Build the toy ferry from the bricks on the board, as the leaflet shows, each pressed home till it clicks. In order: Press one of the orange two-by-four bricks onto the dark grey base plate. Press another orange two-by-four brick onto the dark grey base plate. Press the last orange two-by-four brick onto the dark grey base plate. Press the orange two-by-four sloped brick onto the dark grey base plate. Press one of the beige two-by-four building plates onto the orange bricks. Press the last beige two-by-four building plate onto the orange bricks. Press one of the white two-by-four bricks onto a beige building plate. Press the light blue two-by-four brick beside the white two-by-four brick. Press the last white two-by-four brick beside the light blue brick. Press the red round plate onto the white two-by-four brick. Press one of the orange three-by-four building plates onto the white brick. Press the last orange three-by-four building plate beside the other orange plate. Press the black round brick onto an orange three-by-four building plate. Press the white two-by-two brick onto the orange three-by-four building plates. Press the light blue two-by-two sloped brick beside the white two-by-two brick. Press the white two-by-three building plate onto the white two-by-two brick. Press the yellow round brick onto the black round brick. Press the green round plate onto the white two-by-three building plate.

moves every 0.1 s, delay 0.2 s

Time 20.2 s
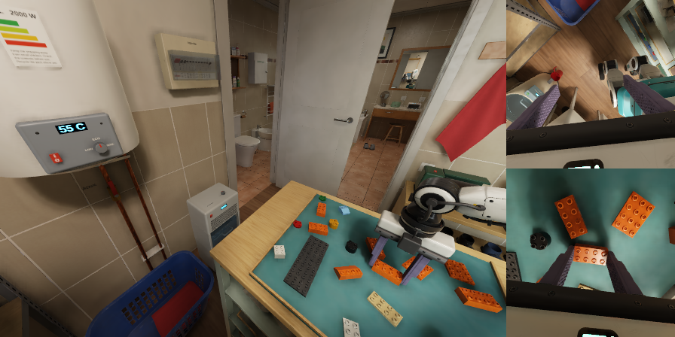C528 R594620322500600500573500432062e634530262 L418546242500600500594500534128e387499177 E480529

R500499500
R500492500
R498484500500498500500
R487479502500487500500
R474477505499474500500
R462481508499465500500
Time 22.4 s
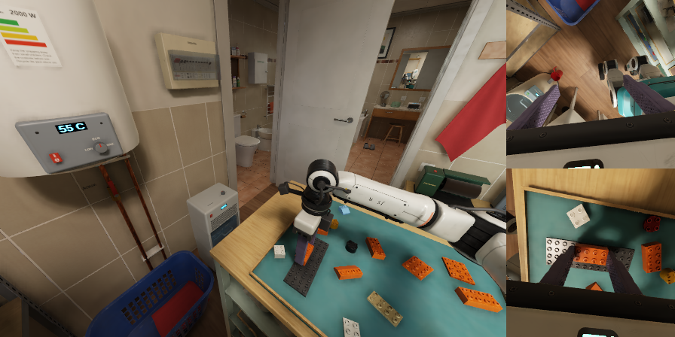C528 R538615332500600500562500579062e606563303 L418546242500600500594500534128e387499177 E480529

R501504500
R500504500
R500506500
R500509500
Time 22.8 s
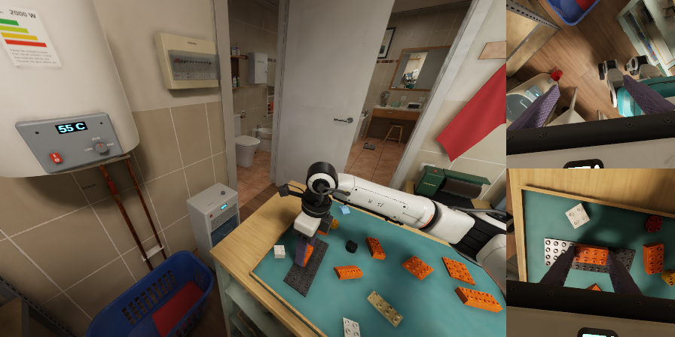C528 R539617332500600500562500579062e606563303 L418546242500600500594500534128e387499177 E480529

R500513500
R500514500
hold
R500506500
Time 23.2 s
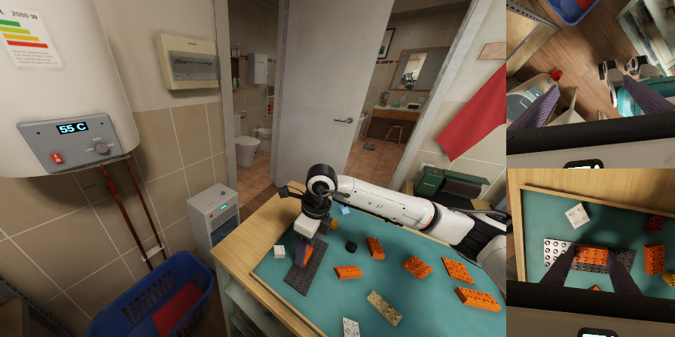C528 R539618333500600500562500579062e606564303 L418546242500600500594500534128e387499177 E480529

R500501500
R500500500
hold
hold
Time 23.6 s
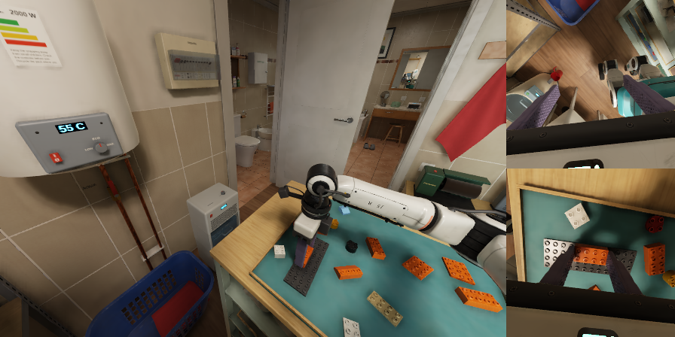C528 R539618332500600500562500579062e606564302 L418546242500600500594500534128e387499177 E480529

R500500499500500500511
hold
R500500500
hold
hold
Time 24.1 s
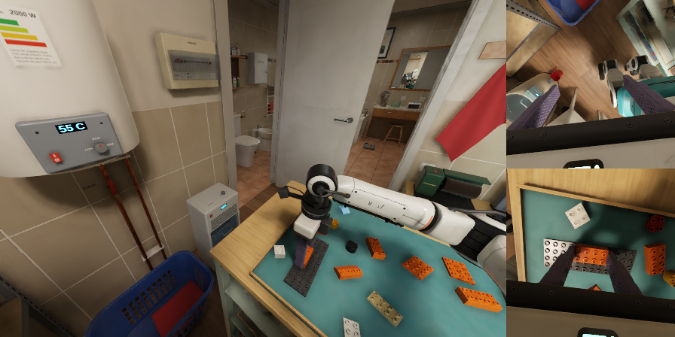C528 R539618332500600500562500579066e606564302 L418546242500600500594500534128e387499177 E480529

hold
R500497500
R500486500
R501476503
R509478515499498500500
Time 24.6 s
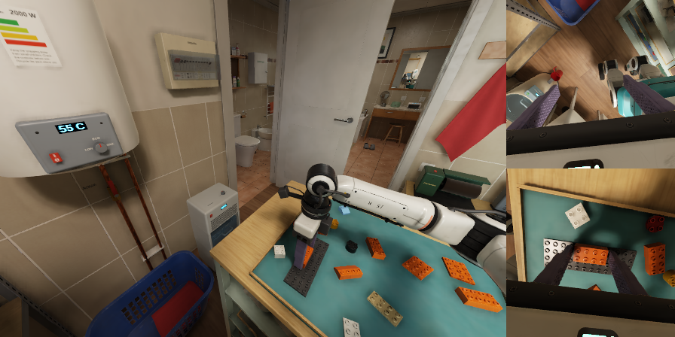C528 R539617332500600500562500579073e606563303 L418546242500600500594500534128e387499177 E480529

R518486528499495500500
R524493538500494500500
R526496543501494500500
R527498545501494500500
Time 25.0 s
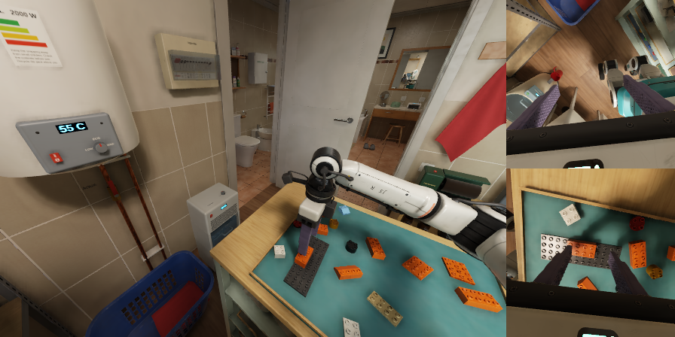C528 R544609341500600499558501582073e606559304 L418546242500600500594500534128e387499177 E480529

R527501545500494500500
R528503545501494500500
R528505545501493500500
R527507545501493499500
